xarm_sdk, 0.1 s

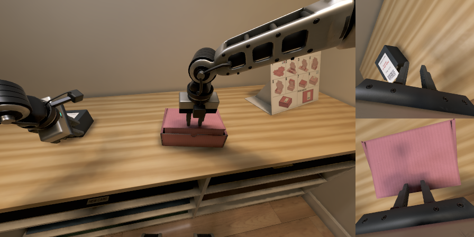R 444 -59 115, 18 0 -98, 0 -100 0, 30. L 412 345 116, 53 16 -83, -69 -50 -53, 30. Base. Head 0 40. Camera 124 1 402, 76 0 -64, 0 -100 0
right.set_servo_cartesian([443.9, -59.0, 115.1, 179.9, -10.6, -0.1])
right.set_gripper_position(233)
left.set_servo_cartesian([411.9, 345.5, 116.4, -147.7, -8.8, -59.5])
left.set_gripper_position(229)
base.move(0.0, 0.0, 0.0)
head.move(0.0, 40.2)

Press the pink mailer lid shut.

right.set_servo_cartesian([443.9, -60.1, 97.1, 180.2, -10.3, -0.1])
left.set_servo_cartesian([410.6, 411.9, 110.6, -140.2, -4.4, -73.4])
base.move(0.1, -0.1, 0.0)
